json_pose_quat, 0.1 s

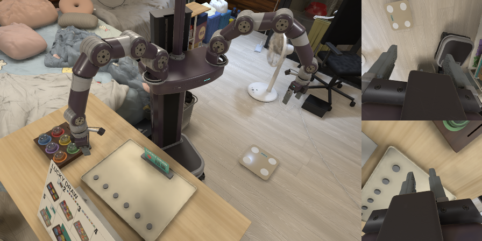R 191 -598 119, -1 -1 -100, -97 25 0, 30. L 398 502 193, 0 0 -100, 0 -100 0, 94. Base. Camera 933 -576 1023, -58 37 -73, 48 87 7
{"right": {"position": [0.191, -0.598, 0.119], "rotation": [0.005, 0.612, -0.791, 0.002], "gripper": 0.030}, "left": {"position": [0.398, 0.502, 0.193], "rotation": [0.000, -1.000, 0.000, 0.001], "gripper": 0.094}, "base": [0.000, 0.000, 0.000]}

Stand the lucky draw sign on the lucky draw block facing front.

{"right": {"position": [0.220, -0.553, 0.125], "rotation": [0.000, 0.548, -0.836, 0.002]}}
